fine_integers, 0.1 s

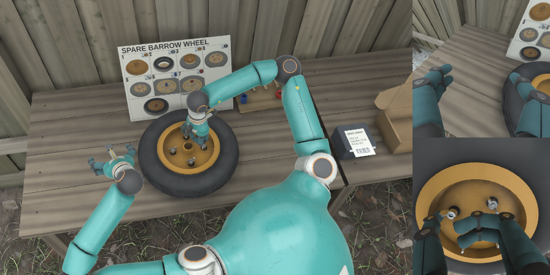R 464 -59 87, 1 1 -100, -100 -8 -1, 38, tips 0 -76 144, 12 -21 97, -12 -22 98. L 544 229 199, 81 -11 -58, -14 -99 -1, 105, tips 0 62 145, 12 -60 147, -12 -60 147. Base. Camera -115 394 1246, 42 -36 -84, -64 -77 1
46436,-5926,8735,-23019,21189,79,3771,0,-7633,14361,1151,-2145,9717,-1152,-2159,9760,54363,22930,19914,27342,-2023,14091,10455,0,6160,14547,1152,-5997,14679,-1151,-6012,14664,0,0,0

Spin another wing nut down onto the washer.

44795,-7692,8635,-22976,21264,52,3828,0,-7735,14305,1151,-2152,9694,-1152,-2167,9736,54325,22883,19928,27347,-2025,14094,10454,0,6181,14499,1151,-6064,14670,-1152,-5991,14666,-6,-1,-2
